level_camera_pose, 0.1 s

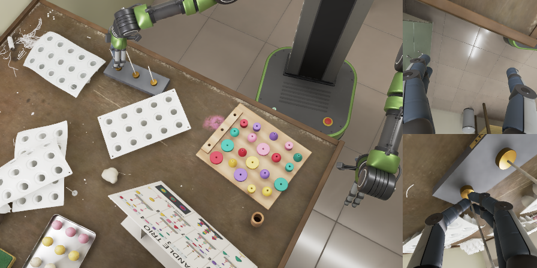R -397 1301 827, -27 89 -36, 45 -22 -87, 0, tips 0 -8 146, 12 6 147, -12 7 147. L 413 1263 344, 0 100 0, 28 0 96, 126, tips 0 75 145, 12 -74 147, -12 -74 147. Camera 1357, -5 92 38, 100 6 0
R401825457473589464545478413000t500500500i500500500m500500500 L603816336500600500528500596126t500500500i500500500m500500500

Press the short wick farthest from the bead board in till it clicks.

R401826457t500515491i500488493m500488493
